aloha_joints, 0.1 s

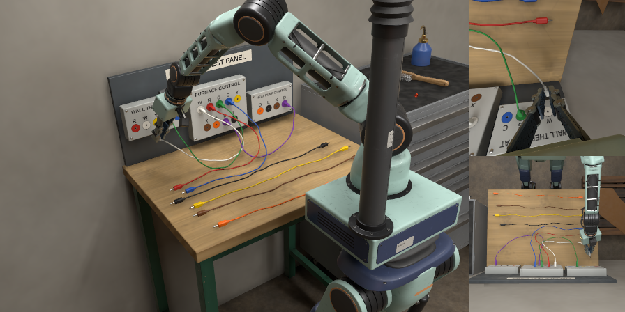R joints -51 43 -32 92 41 19 -19, 660 300 148, 55 16 -82, -27 96 0, 11. Torso joints 408. Base. Camera -622 742 785, 77 -42 -48, -51 -86 -6
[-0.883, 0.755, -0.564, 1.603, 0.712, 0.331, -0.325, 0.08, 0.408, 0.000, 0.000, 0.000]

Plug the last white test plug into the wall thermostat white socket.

[-1.049, 0.845, -0.790, 1.537, 0.719, 0.438, -0.078, 0.00, 0.407, 0.000, 0.000, 0.000]
